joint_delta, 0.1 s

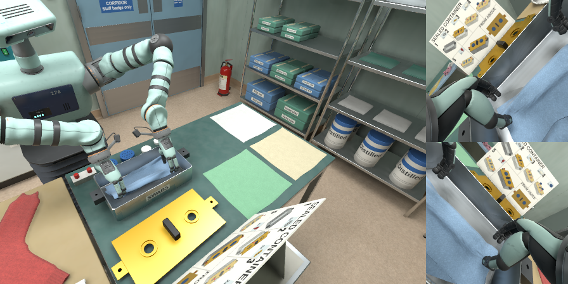R joints 119 26 -101 93 -135 79 -100, 540 68 887, 0 0 -100, 100 1 0, 39, tips 13 13 104, 18 65 105, 4 65 105. L joints -50 145 49 108 82 -43 88, 547 258 885, -3 0 -100, -100 -1 3, 42, tips 13 -12 104, 18 -67 106, 3 -67 105. Torso joints 170. Base. Camera 1083 -24 1517, -56 52 -65, 64 76 6

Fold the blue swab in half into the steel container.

R480494501496478502506502t500499500i500501500m500501500 L478511498494463515526501t500500500i500500500m500500500 B500500500
